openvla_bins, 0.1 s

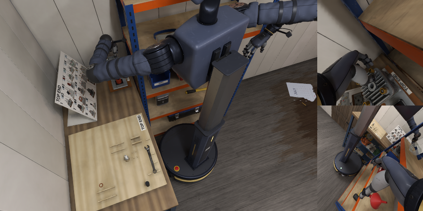R 602 -322 1260, 3 55 83, -88 41 -24, 96, tips 15 -12 123, 21 106 124, 4 106 125, -13 107 122, -28 104 102. L -296 -356 1385, 4 56 83, 14 82 -56, 28, tips 15 -25 124, 24 -69 125, 6 -68 125, -10 -40 64, -21 -38 58. Base. Camera 1135, -4 -55 -83

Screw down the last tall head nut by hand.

128 128 128 128 128 128 255 128 128 128 128 128 128 128 128 128 128 128 128 128 128 128 128 128 128 127 108 98 75 128 128 128 128 128 128 128 128 128 128 128 129 128 128 128 128 128 128
